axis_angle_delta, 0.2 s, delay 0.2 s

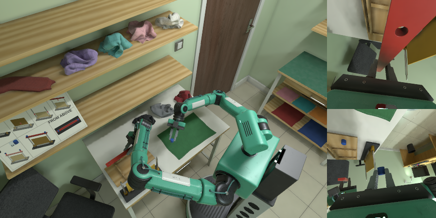R 482 68 214, -25 78 -57, -95 -30 0, 20. L 659 310 207, 17 69 -70, -97 24 0, 23. Base. Camera 84 673 1405, 39 -50 -77, -80 -60 -1

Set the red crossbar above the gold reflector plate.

right position: 0.5 1.4 2.5; gripper: 0.0
left position: -5.9 1.7 4.9; rotation: 0.10 0.17 -0.98 1.2; gripper: 0.0
base: 0.0 0.0 0.0
